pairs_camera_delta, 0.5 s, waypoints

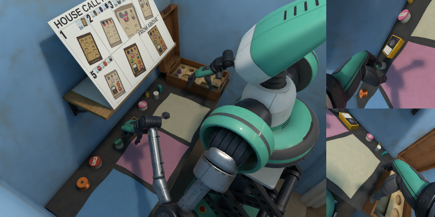R 196 -113 1145, 3 65 76, -94 -23 24, 96, tips 15 -12 123, 21 106 124, 4 106 125, -13 107 122, -28 104 102. L -136 137 978, -17 77 62, 66 56 -51, 18, tips 15 -24 124, 15 -70 125, 6 -43 74, -10 -40 66, -21 -39 60. Base. Camera 912, -3 -65 -76

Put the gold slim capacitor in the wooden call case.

R: position x=+0 y=+0 z=+1 rotation rx=-0.1 ry=-0.3 rz=+0.3 thumb thumb_x=+0 thumb_y=+0 thumb_z=+0 | L: position x=+0 y=+0 z=+0 rotation rx=-0.3 ry=-0.1 rz=+0.3 grip=+1 thumb thumb_x=+0 thumb_y=+0 thumb_z=+0 index index_x=+0 index_y=+0 index_z=+0 middle middle_x=+0 middle_y=+0 middle_z=+0 ring ring_x=+0 ring_y=+0 ring_z=-1 little little_x=+0 little_y=+0 little_z=+0 | base forward=-1 left=+2 turn_left=+2.5
